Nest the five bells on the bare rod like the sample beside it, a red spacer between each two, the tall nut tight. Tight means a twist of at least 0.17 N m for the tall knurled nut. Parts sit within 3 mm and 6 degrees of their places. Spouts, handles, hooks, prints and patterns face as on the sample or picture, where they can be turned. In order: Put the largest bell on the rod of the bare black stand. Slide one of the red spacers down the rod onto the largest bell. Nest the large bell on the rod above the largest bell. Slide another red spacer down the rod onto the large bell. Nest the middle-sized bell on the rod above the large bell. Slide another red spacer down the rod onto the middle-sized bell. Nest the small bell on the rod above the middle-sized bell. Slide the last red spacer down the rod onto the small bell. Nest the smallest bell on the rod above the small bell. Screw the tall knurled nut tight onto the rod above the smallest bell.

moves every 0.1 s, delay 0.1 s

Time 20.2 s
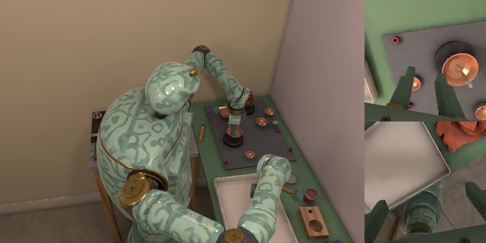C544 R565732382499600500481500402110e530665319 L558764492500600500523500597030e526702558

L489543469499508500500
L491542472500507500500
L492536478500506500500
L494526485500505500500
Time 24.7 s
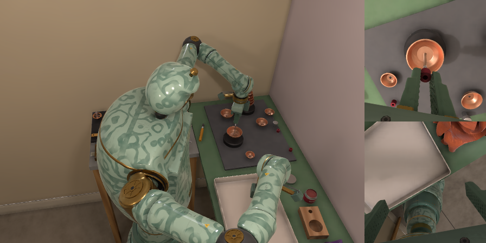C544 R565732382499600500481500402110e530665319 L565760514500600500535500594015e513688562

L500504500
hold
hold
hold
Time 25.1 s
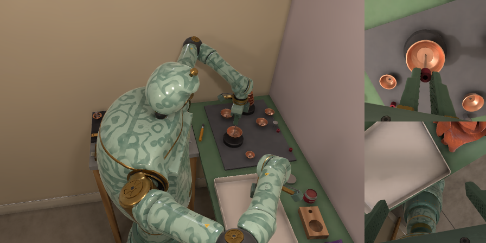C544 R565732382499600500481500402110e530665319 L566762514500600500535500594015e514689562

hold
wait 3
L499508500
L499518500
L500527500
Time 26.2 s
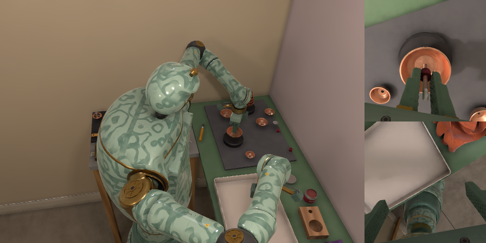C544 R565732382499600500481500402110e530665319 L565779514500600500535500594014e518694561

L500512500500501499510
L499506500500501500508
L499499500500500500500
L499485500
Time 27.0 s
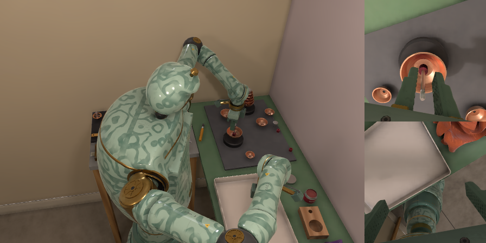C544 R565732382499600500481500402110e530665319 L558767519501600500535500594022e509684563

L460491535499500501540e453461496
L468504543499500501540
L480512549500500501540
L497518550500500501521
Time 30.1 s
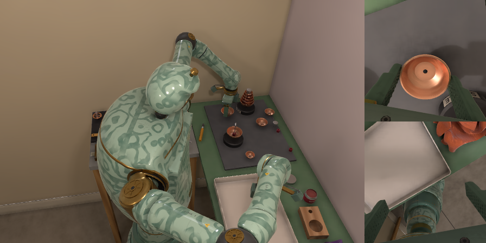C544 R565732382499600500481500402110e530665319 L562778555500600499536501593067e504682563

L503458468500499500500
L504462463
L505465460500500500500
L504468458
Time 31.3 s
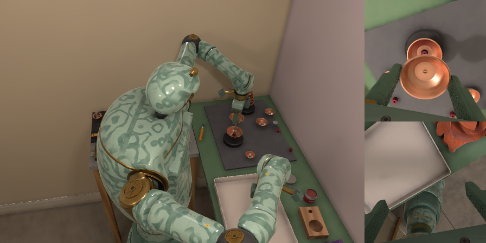C544 R565732382499600500481500402110e530665319 L565757515499600500536501593067e513687562

hold
hold
L499500500
L499501500
L499503500
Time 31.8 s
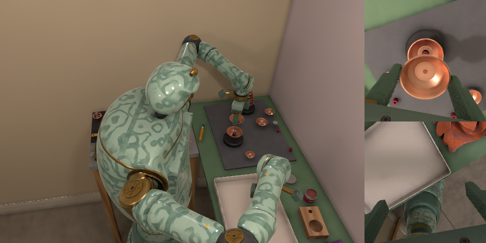C544 R565732382499600500481500402110e530665319 L565757514499600500536501593067e513687562

L500504500
L500504500
L499503500
L499502500
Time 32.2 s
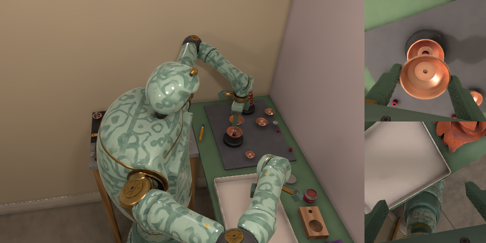C544 R565732382499600500481500402110e530665319 L565759514499600500536501593067e513687562

hold
L500500500
hold
hold
L500506500
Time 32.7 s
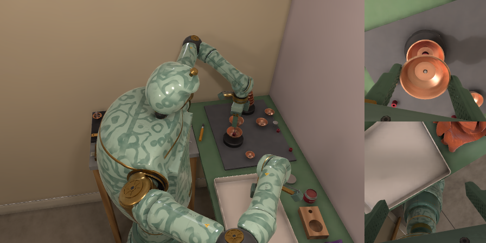C544 R565732382499600500481500402110e530665319 L565760515499600500536501593067e513687562

L500515500
L499522500
L498526499
L499525499
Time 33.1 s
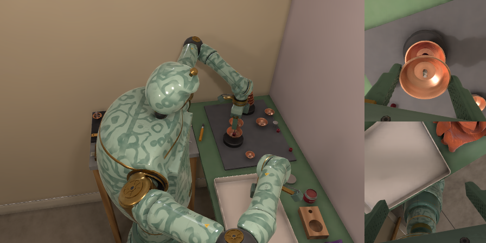C544 R565732382499600500481500402110e530665319 L565767515500600500536500593067e515690562

L499521500
L499514500
L499509500500500500511
L500504499
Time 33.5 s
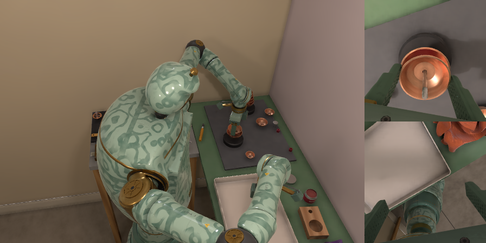C544 R565732382499600500481500402110e530665319 L565775515500600500536500593078e517693561

hold
hold
L500497500
L501487499
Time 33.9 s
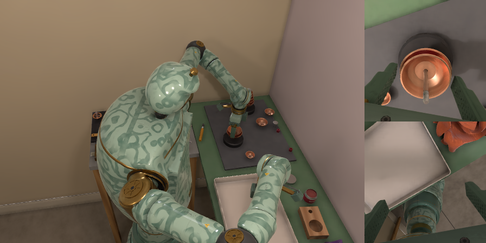C544 R565732382499600500481500402110e530665319 L565775514499600500536500593078e517693561

L505476496
L517477488
L529486478
L539500471e540536484
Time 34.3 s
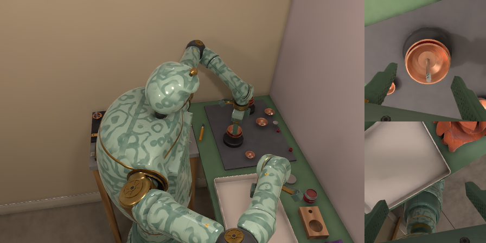C544 R565732382500600500481500402110e530665319 L572767509499600500536501593078e522698560

L544510469500500500460e544537478
L544517468500500499460e543537472
L542521469500499499461
L541524470
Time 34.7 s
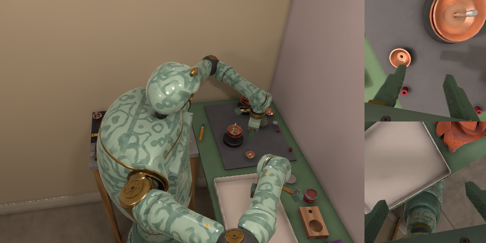C544 R565732382500600500481500402110e530665319 L590773496499600499536501593030e540713548

L539526471
L530526477
L520522485
L509513494
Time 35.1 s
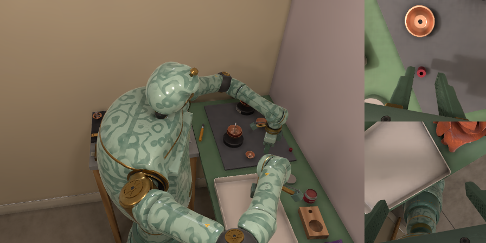C544 R565732382499600500481500402110e530665319 L603783486499600500535501594030e550722535

L502505499
hold
hold
L500508501
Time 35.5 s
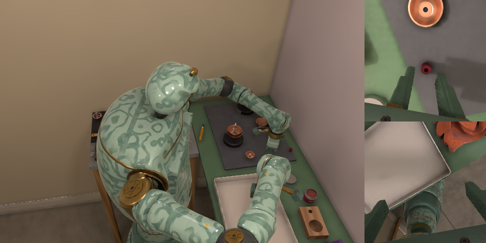C544 R565732382499600500481500402110e530665319 L603785485500600500535500594030e550723534

L501515501
L500515501
L500510501500500500500
L499505500
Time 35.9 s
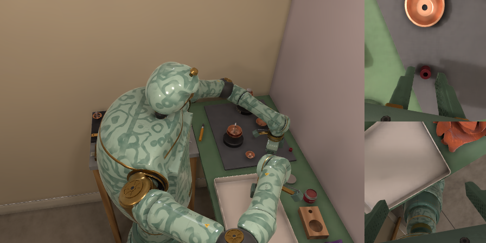C544 R565732382499600500481500402110e530665319 L604790486500600500535500594030e550725533

hold
hold
L500499500500500500480
hold
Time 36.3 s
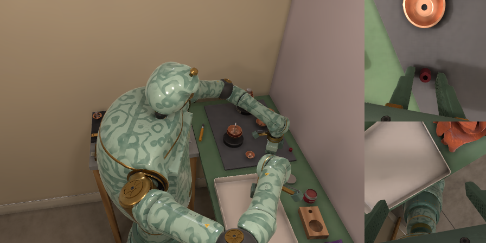C544 R565732382499600500481500402110e530665319 L604791486500600500535501594030e549726533

hold
hold
L499498500
L498488501
L495476504
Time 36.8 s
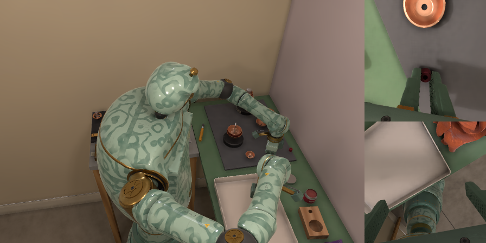C544 R565732382499600500481500402110e530665319 L603790486500600500535501594014e549725534

L487466509
L479462514
L472463519
L468465523
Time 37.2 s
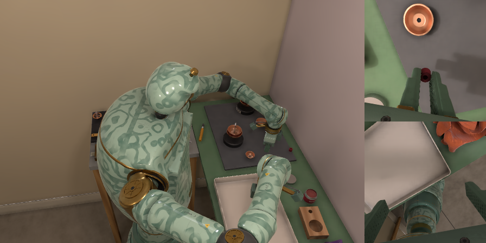C544 R565732382499600500481500402110e530665319 L598776490501600499535500594014e544716543

L465469525
L463471525
L462474526
L462477527
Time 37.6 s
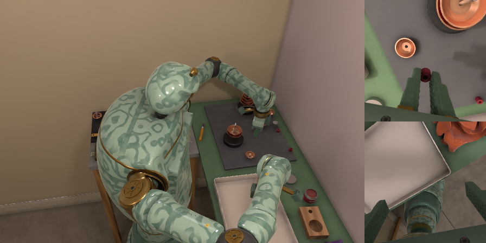C544 R565732382499600500481500402110e530665319 L583763501501600499535500594014e531703555

L461482528
L463487526
L472497519
L483506512
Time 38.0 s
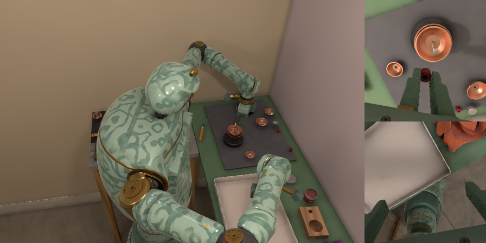C544 R565732382499600500481500402110e530665319 L567757513500600499535501594014e515689562

L493507506
hold
L499500500
hold
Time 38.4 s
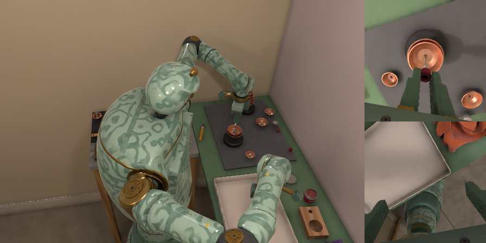C544 R565732382499600500481500402110e530665319 L566759515500600499535501594014e513688562

hold
L500501500
L500503500
L500504500
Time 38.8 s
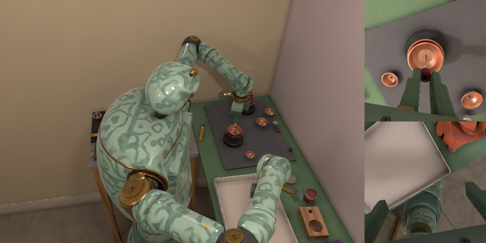C544 R565732382499600500481500402110e530665319 L565759514500600499535501594014e513688562

L500504500
L500504500
L500504500
hold
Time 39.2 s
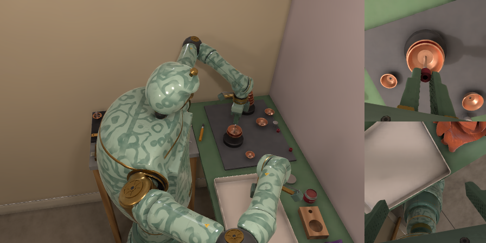C544 R565732382499600500481500402110e530665319 L566761515500600499535501594014e513688562

hold
L499500500
hold
L499501500
L499510500
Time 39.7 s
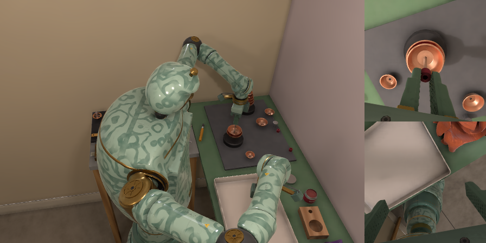C544 R565732382499600500481500402110e530665319 L565762515500600499535501594014e513688562

L500521500
L500528500
L500529500
L500523499
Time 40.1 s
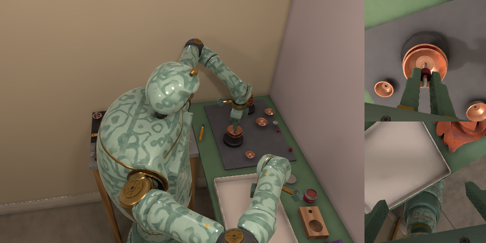C544 R565732382499600500481500402110e530665319 L566772515499600499535501594014e516692562

L499515500500501500510
L500507500500501500507
hold
hold
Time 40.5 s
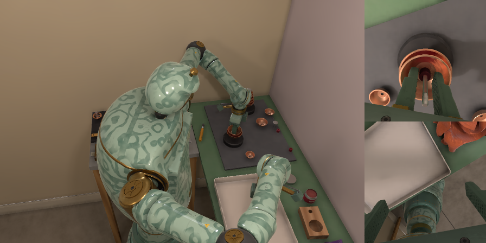C544 R565732382499600500481500402110e530665319 L566777515499600499536501593021e517694561

L499497500
L500486499
L505475498
L521474493
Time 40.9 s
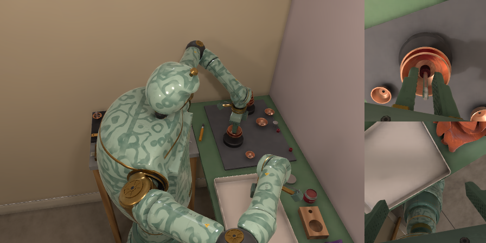C544 R565732382499600500481500402110e530665319 L566771514499600499536501593021e517692561

L538480489
L550491492500499500500
L555501498500499500540
L553509510500500499540
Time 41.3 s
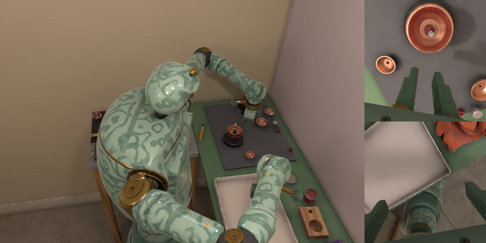C544 R565732382499600500481500402110e530665319 L585767511499600499535501594036e529703556

L548514522500500499538
L539517535
L530520544
L520521551
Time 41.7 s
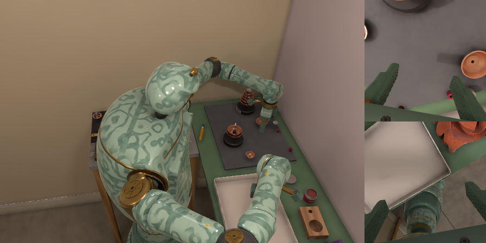C544 R565732382500600500481500402110e530665319 L604775526499600498535502594074e537710551

L511521552
L504519544
L500516532
L498510518
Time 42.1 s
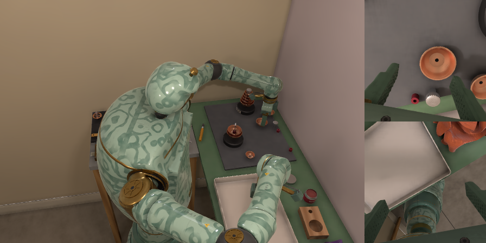C544 R565732382499600500481500402110e530665319 L606782540499600498535502594074e536712550

hold
L499500502501501500500
hold
hold
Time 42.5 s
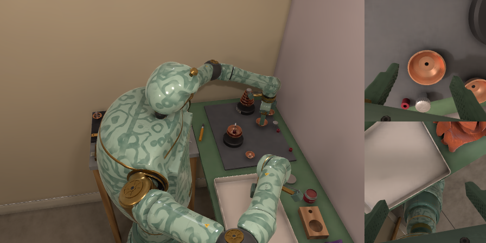C544 R565732382499600500481500402110e530665319 L606783542499600499536501593074e536712551

L499509501
L499517502e502503498
L499517501
L500511501
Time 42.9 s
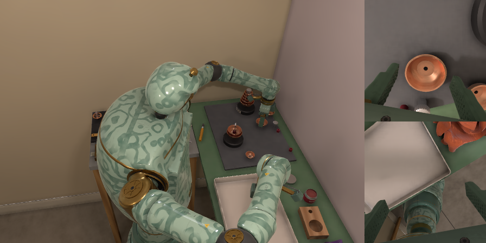C544 R565732382499600500481500402110e530665319 L606789543499600499536501593074e537713550

L499506500
L499502500
hold
L500500500500500500479
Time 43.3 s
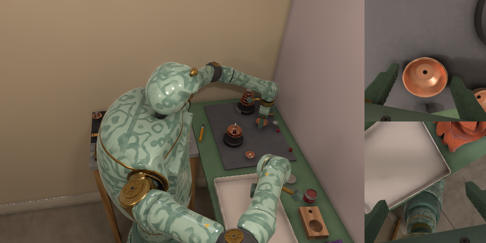C544 R565732382499600500481500402110e530665319 L606790543500600499536501593074e537714549

hold
hold
L499499500
L499497499
L497487498
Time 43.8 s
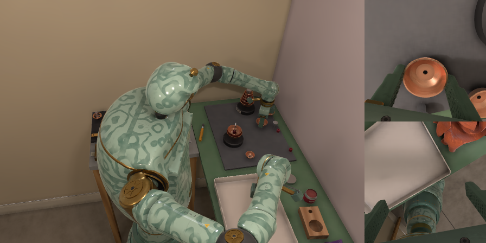C544 R565732382499600500481500402110e530665319 L606790543499600499536501593057e537714550

L493475495
L483465488
L474461481500499500500
L469461477
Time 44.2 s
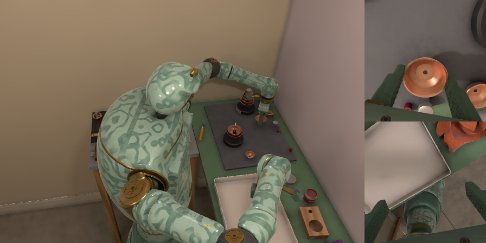C544 R565732382499600500481500402110e530665319 L601779540500600500536500593057e530706555

L466463475
L465465474
L464467473
L462469472
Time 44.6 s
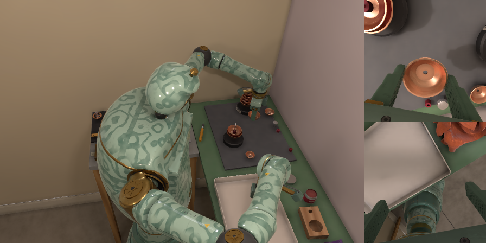C544 R565732382499600500481500402110e530665319 L585762528500600500535500594057e521695560

L461473471
L462480471
L465489474
L475502481
